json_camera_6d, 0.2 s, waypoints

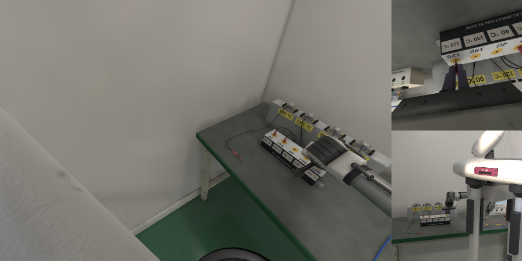R 446 117 573, 56 29 77, -54 -58 61, 7. Base. Camera 579, 0 -73 -69
{"arm": {"position": [0.446, 0.117, 0.573], "rotation": [-0.623, 0.764, 0.169, -0.542, -0.577, 0.610], "gripper": 0.007}, "base": [0.000, 0.000, 0.000]}

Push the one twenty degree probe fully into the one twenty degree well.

{"arm": {"position": [0.446, 0.127, 0.583], "rotation": [-0.628, 0.761, 0.161, -0.543, -0.577, 0.610], "gripper": 0.000}, "base": [0.000, 0.000, 0.000]}
